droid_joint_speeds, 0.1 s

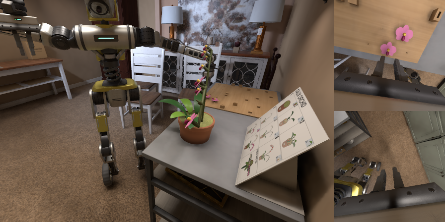R joints 149 73 -114 130 -64 100 26, 304 -279 1165, 14 0 -99, 49 -87 7, 19. L joints 109 134 -115 85 -102 77 0, 53 662 859, 1 0 -100, 71 -70 1, 26. Torso joints 450. Base. Camera 1055 63 1244, -85 24 -46, 27 96 0

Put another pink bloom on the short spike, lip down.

[0.00, 0.00, 0.00, 0.00, 0.00, 0.00, 0.00, 0.82, 0.19, -0.10, -0.26, -0.26, -0.03, -0.09, -0.07, 0.77, -0.001, 0.000, 0.000, 0.00]
